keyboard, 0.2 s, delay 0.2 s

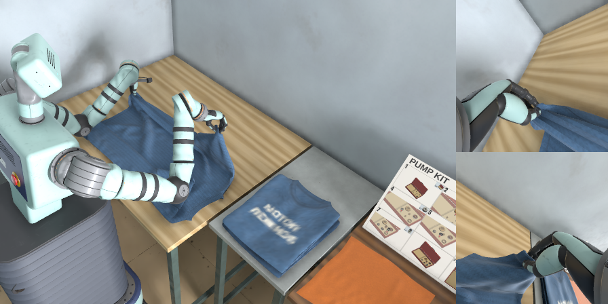R 6 998 1152, 15 99 6, 93 -16 33, 1, tips 15 35 103, 17 49 105, 3 48 104. L -363 1094 1489, -1 100 0, 27 0 -96, 0, tips 15 -36 102, 18 -48 105, 3 -46 104. Base. Camera 1174, 3 69 72, 100 -5 0

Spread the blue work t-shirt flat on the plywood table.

R> x1
